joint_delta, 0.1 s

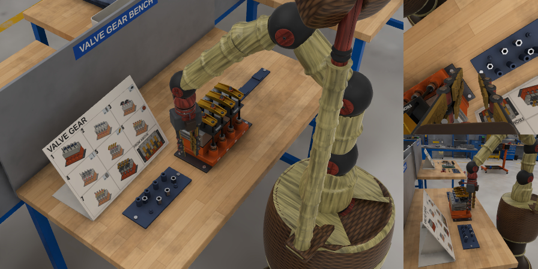R joints -21 0 36 103 1 42 -139, 463 168 157, -2 0 -100, 35 94 -1, 29. Torso joints 190. Base. Camera -424 941 1451, 50 -47 -72, -70 -71 -2

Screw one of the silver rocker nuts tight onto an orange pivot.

R469558522462490445364500 B500500500
